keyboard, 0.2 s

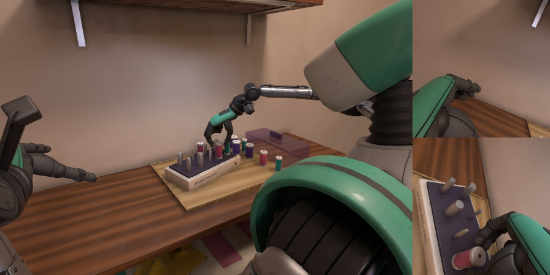R 45 333 832, -2 99 13, -100 -3 2, 34, tips 15 22 124, 24 71 126, 6 71 125, -10 41 66, -21 40 59. L -254 192 384, 26 48 84, 88 24 -41, 96, tips 15 12 123, 21 -106 124, 4 -106 125, -13 -107 122, -28 -104 102. Base. Camera 452, 0 35 94, 100 1 0

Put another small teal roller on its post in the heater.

R> d12 r22 s1
